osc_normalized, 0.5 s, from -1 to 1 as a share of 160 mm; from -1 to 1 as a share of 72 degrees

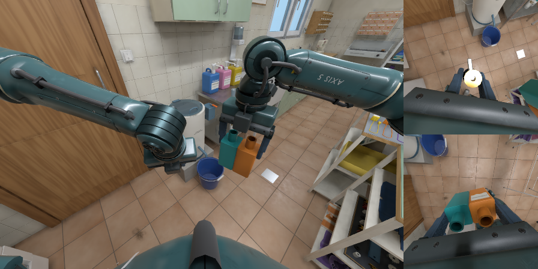R 381 -98 324, 0 0 -100, -54 -84 0, 95. L 368 82 261, 41 9 -91, 21 -98 0, 33. Base. Head 1 39. Camera 115 1 576, 78 1 -63, 2 -100 0

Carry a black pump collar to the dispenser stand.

[0.000, 0.000, 0.000, 0.000, 0.000, 0.000, -0.66, 0.000, 0.000, 0.000, 0.000, 0.000, 0.000, 0.57, 0.090, -0.020, -0.016, 0.000, 0.000]
